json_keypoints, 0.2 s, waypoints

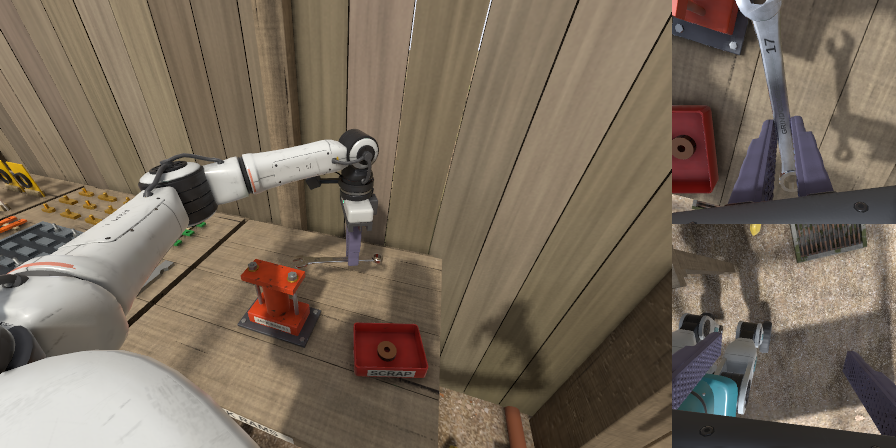R 300 -269 362, 0 0 -100, 0 -100 0, 128. L 538 337 124, 0 0 -100, 69 72 0, 16. Base. Camera 138 57 546, 64 53 -56, 64 -77 0
{"right": {"points": [299.5, -269.5, 482.0, 299.7, -195.5, 362.0, 299.5, -343.5, 361.9]}, "left": {"points": [538.5, 336.3, 244.3, 550.6, 349.8, 124.3, 525.4, 323.5, 124.3]}, "base": [0.0, 0.0, 0.000]}

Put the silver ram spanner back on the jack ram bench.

{"right": {"points": [299.6, -269.8, 481.8, 299.7, -195.7, 361.9, 299.6, -343.7, 361.7]}, "left": {"points": [549.4, 302.5, 196.3, 557.2, 308.7, 76.3, 540.8, 297.1, 76.3]}, "base": [-0.1, -0.3, -0.001]}
